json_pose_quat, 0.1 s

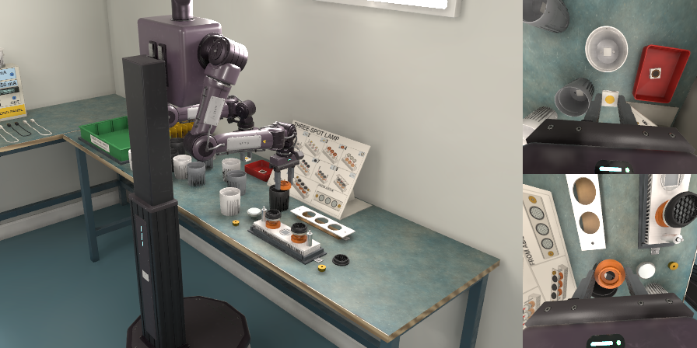R 316 -236 130, 0 0 -100, -100 -1 0, 53. L 381 75 130, 0 0 -100, 100 5 0, 29. Base. Camera -1015 -1678 1018, 59 70 -40, 76 -64 0
{"right": {"position": [0.316, -0.236, 0.130], "rotation": [0.001, -0.709, 0.705, 0.001], "gripper": 0.053}, "left": {"position": [0.381, 0.075, 0.130], "rotation": [0.001, 0.689, 0.725, 0.000], "gripper": 0.029}, "base": [0.000, 0.000, 0.000]}

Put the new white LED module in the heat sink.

{"right": {"rotation": [0.001, -0.709, 0.705, 0.000], "gripper": 0.044}, "left": {"position": [0.360, 0.026, 0.130], "rotation": [0.001, 0.696, 0.718, 0.000], "gripper": 0.019}}
